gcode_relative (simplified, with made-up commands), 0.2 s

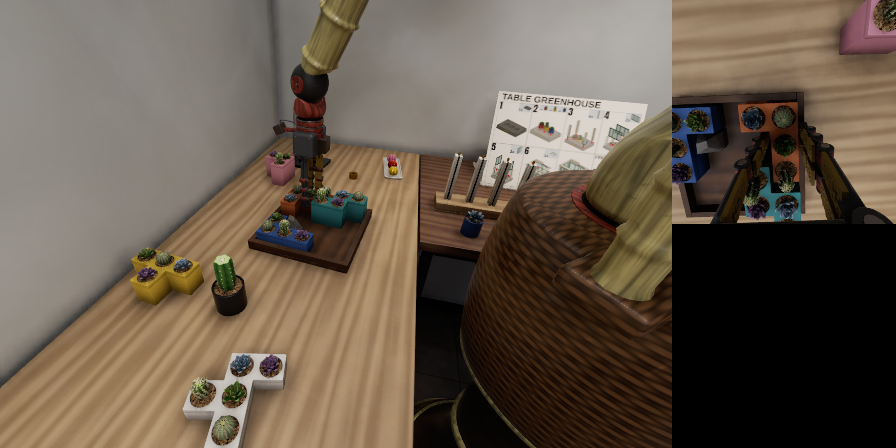R 578 285 51, 0 1 -100, 74 -68 0, 47. Base. Camera -100 534 464, 74 -36 -57, -41 -91 4

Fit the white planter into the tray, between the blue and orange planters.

G91 G1 X-0.2 Y0.0 Z22.0
